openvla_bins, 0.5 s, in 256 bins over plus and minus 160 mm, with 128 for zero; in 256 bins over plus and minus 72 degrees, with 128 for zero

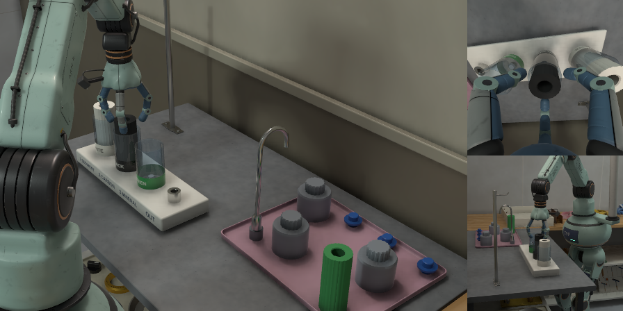R -255 -83 1509, 1 88 47, -4 -47 88, 68, tips 0 -42 146, 36 21 146, -36 21 147. Base. Camera 1647, 0 -87 -49

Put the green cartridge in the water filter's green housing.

161 129 64 128 128 128 122 128 128 128 128 128 128 128 128 128 128 128 128
